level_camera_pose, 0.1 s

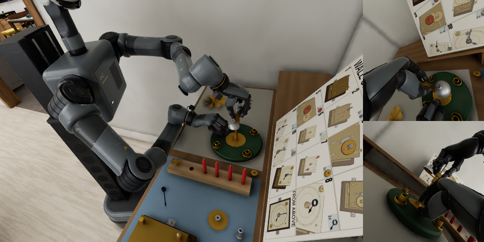R 97 587 566, 63 70 -33, 62 -71 -33, 12, tips 17 33 123, 25 61 124, 6 61 124, -13 40 67. L 139 469 538, 0 100 -1, -98 0 -22, 14, tips 17 -32 124, 25 -61 124, 6 -62 125, -13 -40 63. Base. Camera 629, -9 66 75, 99 14 0
R524647392563570467562429467012t500500500i500500500m500500500r500500500 L535617385500600499402500478014t500500500i500500500m500500500r500500500 B500500500

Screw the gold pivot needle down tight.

R524648391563571467563429468025t498487503 L535617385499600499401500512000t500490497i500504499m500505498r500500499
